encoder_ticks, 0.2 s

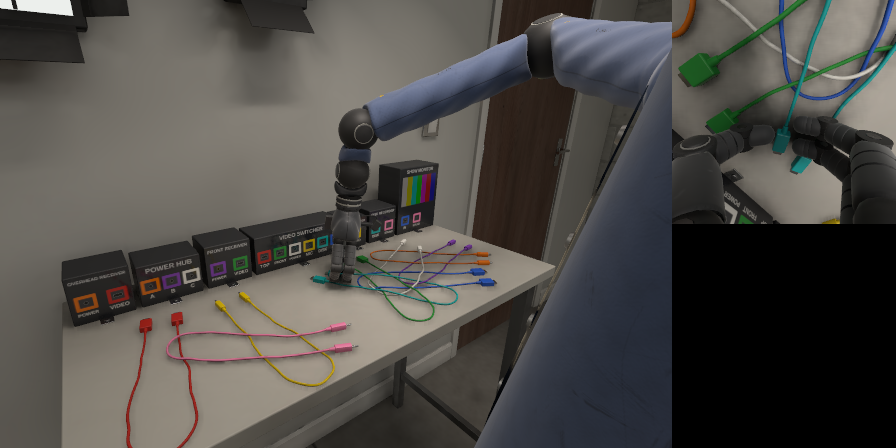R joints 109 42 -124 110 -60 5 10, 741 -235 4, 7 9 -99, -82 57 -1, 21, tips 0 -23 159, 15 20 160, -15 21 161. Torso joints 659. Base. Camera 82 250 423, 77 -55 -33, -58 -81 0
3293,2528,641,3303,1366,2101,2165,21,0,-23,159,15,20,160,-15,21,161,659,0,0,2048

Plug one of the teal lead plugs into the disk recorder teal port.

3289,2527,640,3301,1369,2100,2152,21,0,-22,159,15,22,161,-15,21,161,659,0,0,2048
